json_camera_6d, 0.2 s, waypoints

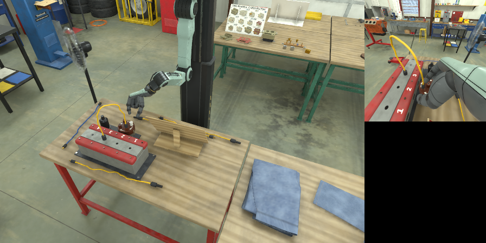R -282 -49 1441, -22 95 22, -86 -30 41, 23, tips 20 27 149, 20 86 150, 8 52 87, -13 49 78. Base. Camera 1186, -2 -74 -67
{"arm": {"position": [-0.282, -0.049, 1.441], "rotation": [-0.459, 0.101, -0.882, -0.860, -0.300, 0.413], "gripper": 0.023, "thumb": [0.020, 0.027, 0.149], "index": [0.020, 0.086, 0.150], "middle": [0.008, 0.052, 0.087], "ring": [-0.013, 0.049, 0.078]}, "base": [0.000, 0.000, 0.000]}

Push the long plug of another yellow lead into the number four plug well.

{"arm": {"position": [-0.254, -0.023, 1.397], "rotation": [-0.305, 0.229, -0.924, -0.948, -0.166, 0.271], "gripper": 0.023, "thumb": [0.020, 0.027, 0.149], "index": [0.020, 0.086, 0.150], "middle": [0.008, 0.052, 0.090], "ring": [-0.013, 0.048, 0.080]}, "base": [0.000, 0.000, 0.000]}
